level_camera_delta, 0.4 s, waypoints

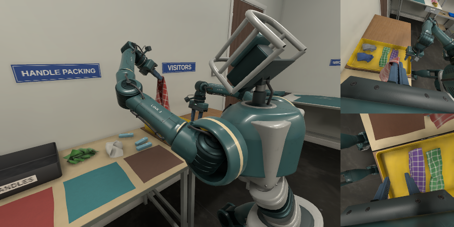R 145 326 867, -14 99 -2, -61 -7 79, 41. L -60 64 861, 62 65 45, 59 -1 -81, 2. Base. Camera 1287, -1 30 95, 100 2 0

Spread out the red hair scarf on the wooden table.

R500500500 L500500500500500500498 B500432499
